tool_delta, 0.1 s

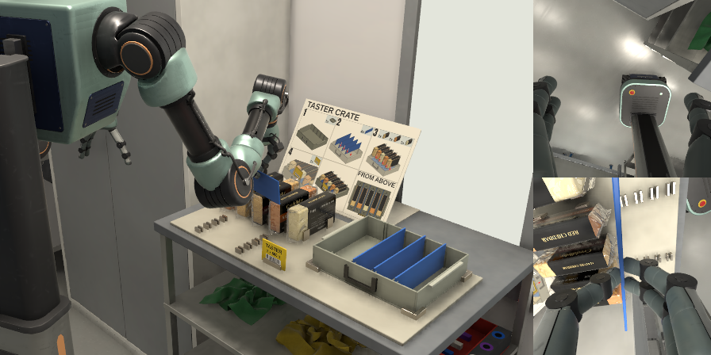R -20 642 1524, -12 97 22, -81 3 -58, 0, tips 0 -8 145, 12 7 146, -12 7 146. L -462 683 1720, -1 100 -1, 93 0 -36, 126, tips 0 75 145, 12 -74 147, -12 -74 147. Base. Camera 843, 0 40 92, 100 -1 0

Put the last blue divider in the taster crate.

R545477493505502528500t500526484i500481490m500479489 L500500500500500500500 B500500500
